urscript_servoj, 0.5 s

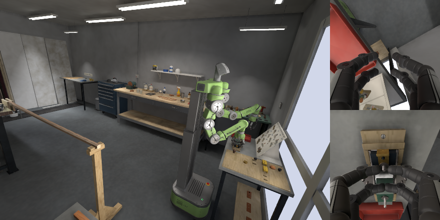R joints -40 -12 31 104 133 147 -14, 335 81 35, 0 26 -97, -100 0 0, 11, tips 19 -14 131, 18 13 131, -18 6 130, -18 -7 130. L joints 38 -2 70 47 116 153 -45, 441 476 97, 0 0 -100, 54 84 0, 26, tips 18 21 146, 18 -21 147, -18 -21 147, -18 21 147. Torso joints 756. Base. Camera 278 -1432 766, -44 84 -32, 87 49 8
servoj([-0.6951, -0.2089, 0.5380, 1.8097, 2.3270, 2.5641, -0.2369]) # right
rq_move(233) # right
set_thumb([0.019, -0.014, 0.131]) # right
set_index([0.018, 0.013, 0.131]) # right
set_middle([-0.018, 0.006, 0.130]) # right
set_ring([-0.018, -0.007, 0.130]) # right
servoj([0.6570, -0.0413, 1.2139, 0.8259, 2.0202, 2.6692, -0.7843]) # left
rq_move(203) # left
set_thumb([0.018, 0.021, 0.146]) # left
set_index([0.018, -0.021, 0.147]) # left
set_middle([-0.018, -0.021, 0.147]) # left
set_ring([-0.018, 0.021, 0.147]) # left
set_torso([0.756])
set_base([0.000, 0.000, 0.0000])

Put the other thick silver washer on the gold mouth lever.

rq_move(219) # right
set_thumb([0.019, -0.019, 0.131]) # right
set_index([0.018, 0.018, 0.131]) # right
set_middle([-0.018, 0.014, 0.130]) # right
set_ring([-0.018, -0.014, 0.130]) # right
